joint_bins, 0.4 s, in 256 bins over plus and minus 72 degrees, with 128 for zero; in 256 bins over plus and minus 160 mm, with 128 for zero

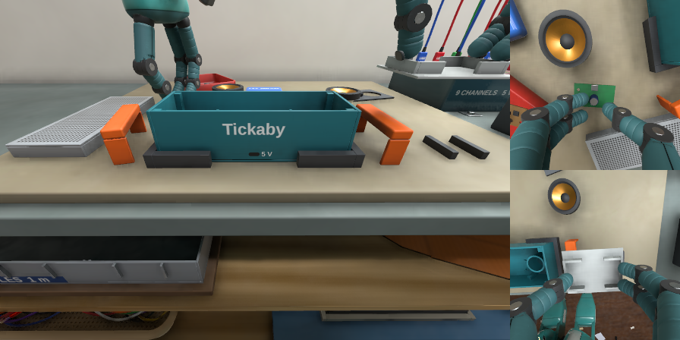R joints 102 71 -62 124 -78 94 -12, 399 -168 112, 0 0 -100, 0 -100 0, 54, tips 0 -35 145, 12 36 146, -12 36 147. L joints 113 55 -88 95 -80 78 -137, 523 121 41, 1 -1 -100, -94 33 -1, 16, tips 0 18 146, 12 -16 147, -12 -16 146. Torso joints 425. Base. Head 0 33. Camera 191 0 117, 83 0 -55, 0 -100 0

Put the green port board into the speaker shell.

128 128 128 128 128 128 128 79 128 128 128 128 128 128 128 128 128 126 127 127 127 127 127 127 33 128 128 128 128 128 128 128 128 128 128 128 128 128 128 128
